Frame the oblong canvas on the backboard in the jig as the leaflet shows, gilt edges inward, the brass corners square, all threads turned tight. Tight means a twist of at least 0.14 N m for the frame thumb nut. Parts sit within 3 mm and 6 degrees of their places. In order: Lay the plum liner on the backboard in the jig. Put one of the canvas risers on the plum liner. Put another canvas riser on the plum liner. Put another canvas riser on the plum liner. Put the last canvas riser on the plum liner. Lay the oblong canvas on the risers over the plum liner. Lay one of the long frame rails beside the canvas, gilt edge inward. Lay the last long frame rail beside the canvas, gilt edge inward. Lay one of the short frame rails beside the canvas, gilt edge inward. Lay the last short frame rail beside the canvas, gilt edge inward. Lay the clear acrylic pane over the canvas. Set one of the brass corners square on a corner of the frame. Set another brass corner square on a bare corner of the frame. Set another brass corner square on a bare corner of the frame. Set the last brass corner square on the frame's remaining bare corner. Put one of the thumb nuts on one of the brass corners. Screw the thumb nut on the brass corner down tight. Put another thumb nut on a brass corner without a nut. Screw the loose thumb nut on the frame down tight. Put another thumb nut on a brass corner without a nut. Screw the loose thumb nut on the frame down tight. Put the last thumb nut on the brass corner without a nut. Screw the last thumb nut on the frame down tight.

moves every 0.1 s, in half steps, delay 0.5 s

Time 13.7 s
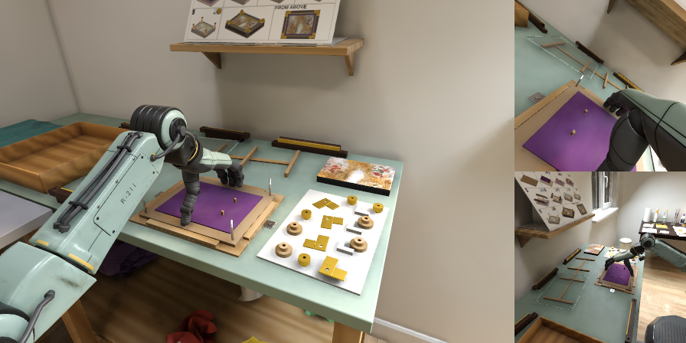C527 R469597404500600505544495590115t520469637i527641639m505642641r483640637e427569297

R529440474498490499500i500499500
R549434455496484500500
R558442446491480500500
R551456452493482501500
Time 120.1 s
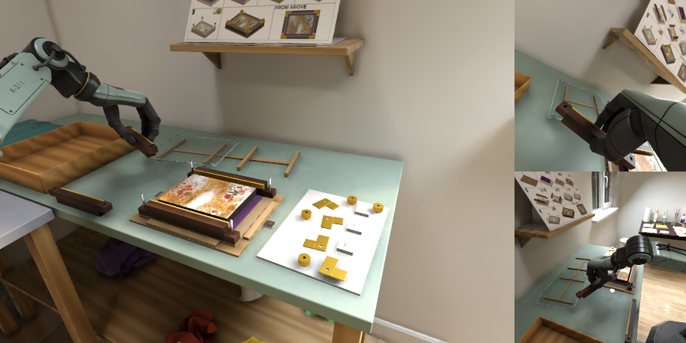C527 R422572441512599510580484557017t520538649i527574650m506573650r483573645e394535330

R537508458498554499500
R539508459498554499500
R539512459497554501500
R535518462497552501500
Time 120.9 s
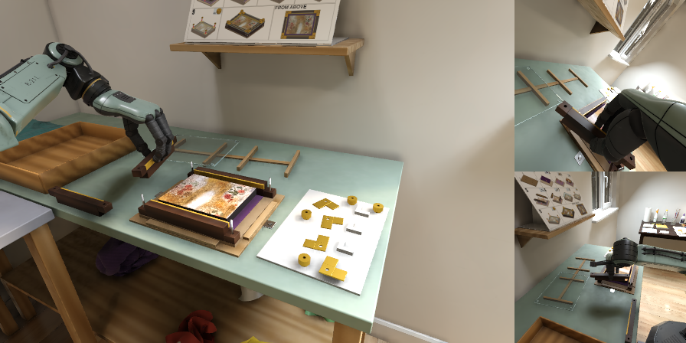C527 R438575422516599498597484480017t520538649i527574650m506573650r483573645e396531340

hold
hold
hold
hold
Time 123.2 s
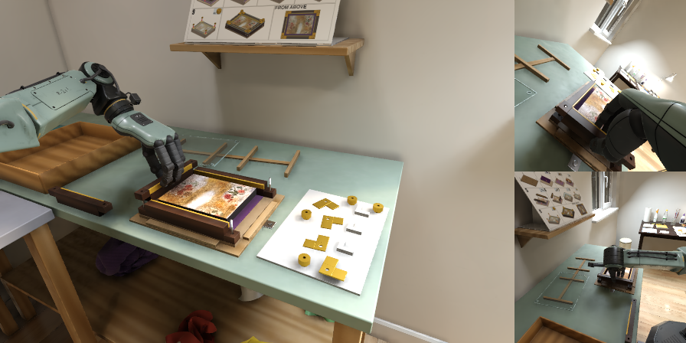C527 R444586416511599491591487462017t519538649i527574650m506573650r483573645e399529343

hold
R500498500
hold
hold
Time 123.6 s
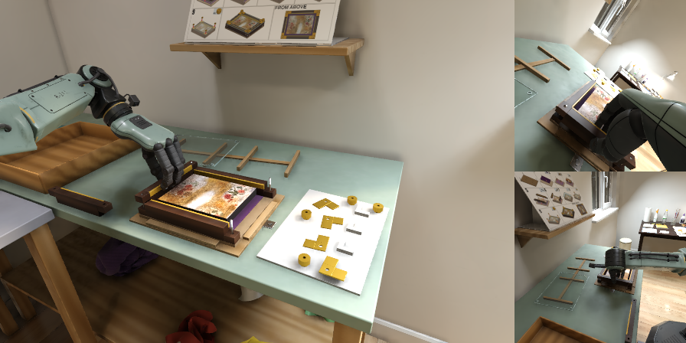C527 R444588416513599495591486461017t519538649i527574650m506573650r483573645e398530341

hold
R500500500t499509498i500495499m500497499r501498499
Rt501500500i500499500m500499500r500499500
Rt500499500i500501500m500501500r500501500
hold
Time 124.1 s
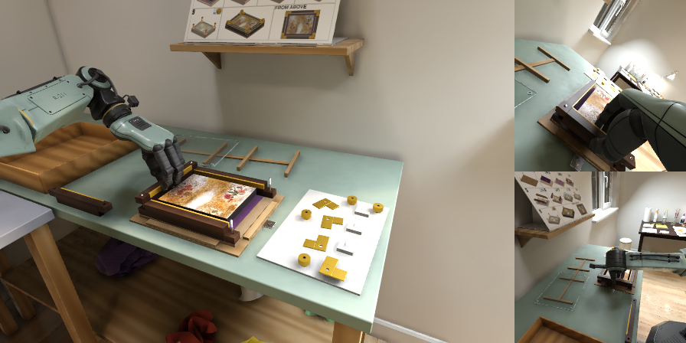C527 R444588416513599495591486461017t519538649i527574650m506573650r483573645e398530341

Rt499500500i500501500m500502500r500502500
Ri500501500r500502500
Rt500497500i500504500m500504500r500504500
Ri500503500r500505500
Rt500498500
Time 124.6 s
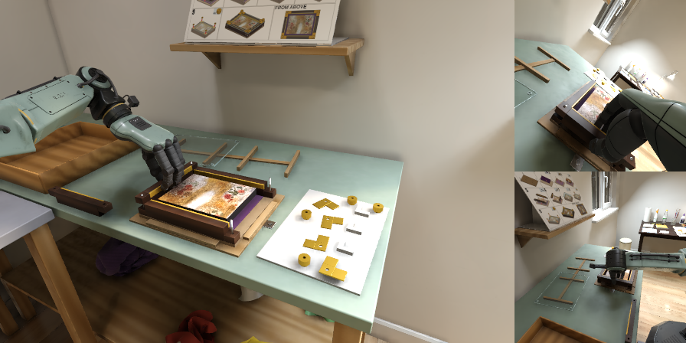C527 R444588416513599495591486461020t520535649i527576650m505575650r484574646e398530341

hold
R496488498500498500500
R492468498500494500500t500501500
R477464497501482503500
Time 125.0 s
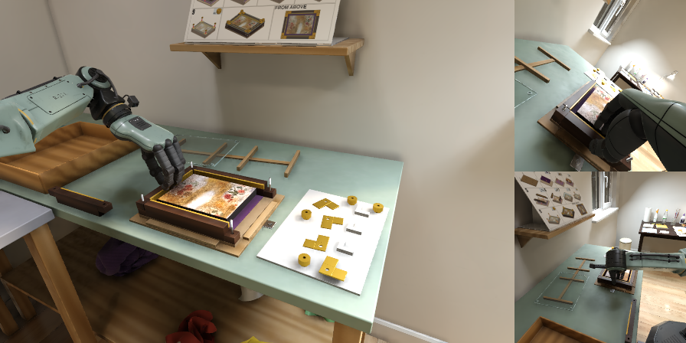C527 R444588416513599495591486461024t519534649i527578650m505577650r484577646e398530341

R455476491500464504500
R441488488500450504500
R437496488500446504500
R437500488500448504500
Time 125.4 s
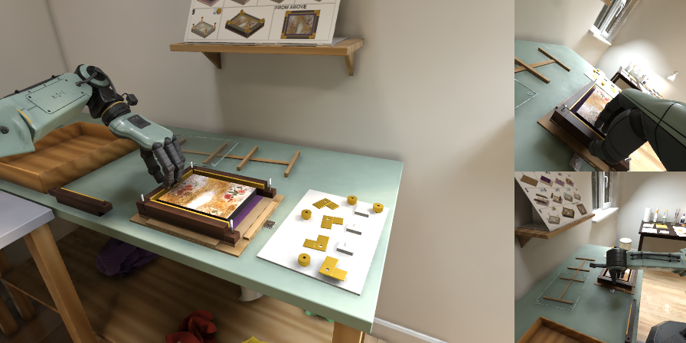C527 R443586416513599495592486462027t519533649i527579650m505579651r484580646e398530341

R438502489500448504500
R439502492499448506500
R438500489499448506500
R438500489499446506500
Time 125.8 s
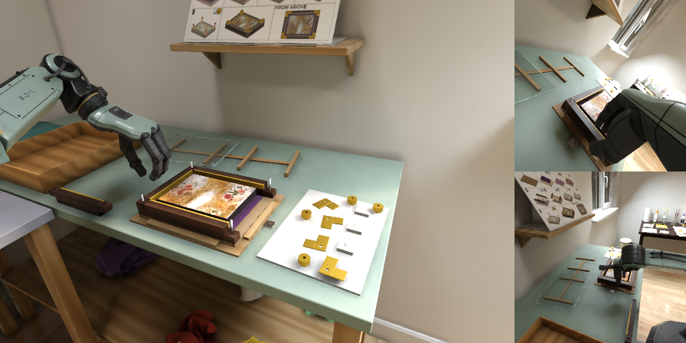C527 R433581415511599499599489491026t519534649i527579650m505579651r484580646e395535330

R437502491499448506500
R437502491497448505500
R439502492498448504500
R439504492497448505500
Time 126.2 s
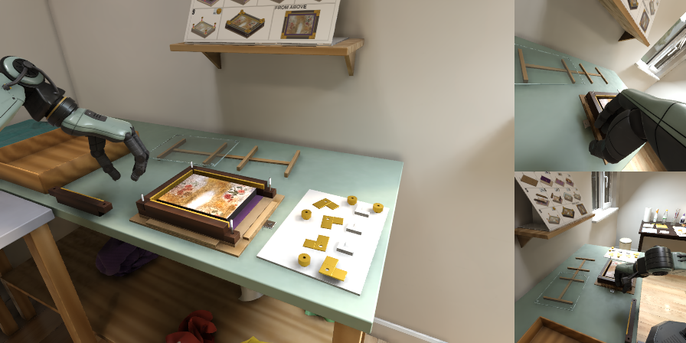C527 R419581413507600502595493531026t519534649i527579650m505579651r484580646e393539315

R437508491496446504500
R447516494498456504500
R466526496498472504500
R483526498498486504500
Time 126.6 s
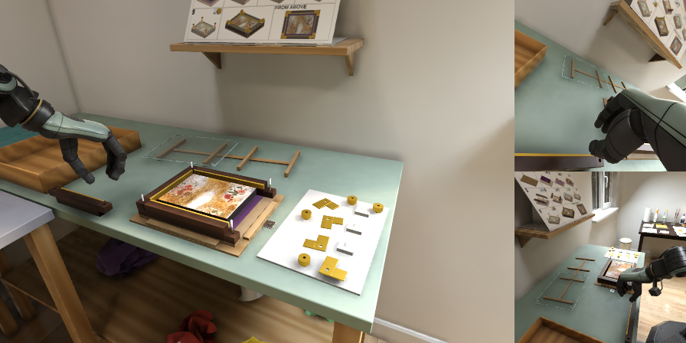C527 R403581411503600502572496570026t519534649i527579650m505579651r484580646e393541301

hold
R501504498
hold
hold
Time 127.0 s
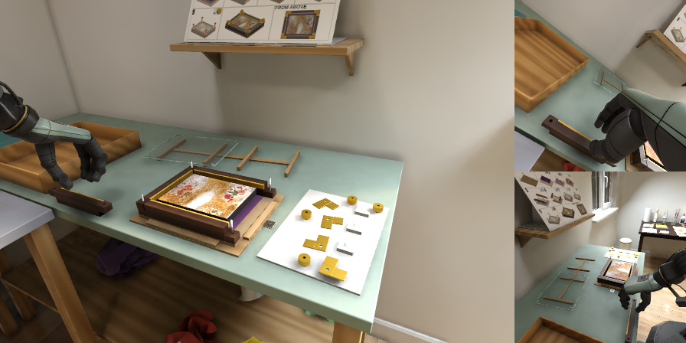C527 R392583409501600501548499588026t519534649i527579650m505579651r484580646e394541297

hold
hold
hold
R500510500t500498500i500502500m500502500r500502500
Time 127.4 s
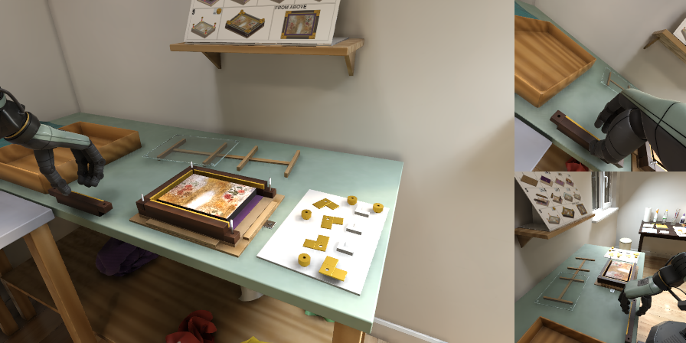C527 R391586409500600500544500590026t519534649i527579650m505579651r484580646e394541295

R498520499t500495499i500505499m500505499r500505500
R498528499
R499530502t500497500i500503500
R500526500
R500518500
R500510500
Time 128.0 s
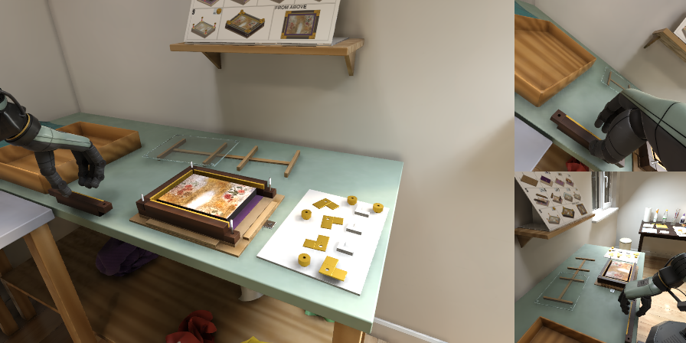C527 R391587409500600500544500590028t519533649i527580650m505580650r484581646e394541295

hold
hold
hold
Rt500505500i500496500m500497500r500496500
